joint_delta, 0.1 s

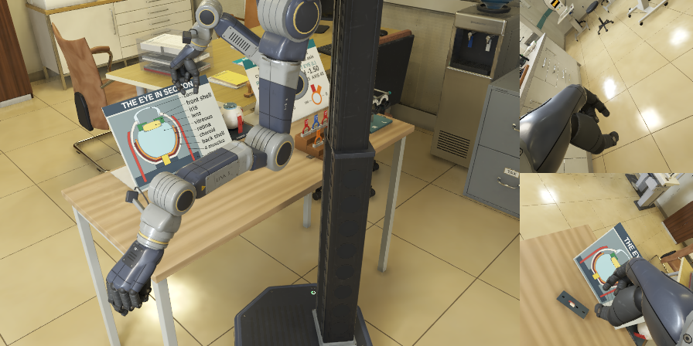R joints -105 19 93 134 -32 -104 16, 332 -161 350, -15 10 -98, 90 -40 -18, 14, tips 15 26 125, 15 67 125, 6 44 74, -10 41 66, -21 39 60. L joints 32 14 16 80 0 -57 -7, 424 519 185, 0 -1 -100, -74 -67 0, 17, tips 15 -24 125, 15 -69 126, 7 -44 74, -10 -40 66, -21 -39 59. Torso joints 832. Base. Camera 215 1212 891, -5 -85 -52, -100 8 -2

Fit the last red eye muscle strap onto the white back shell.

R489645567472376600475501t500501500i500500501m500500500r500500500l500500500 L500500500500500500500499t500501500i500500500m500500500r500500500l500500499 B500500500
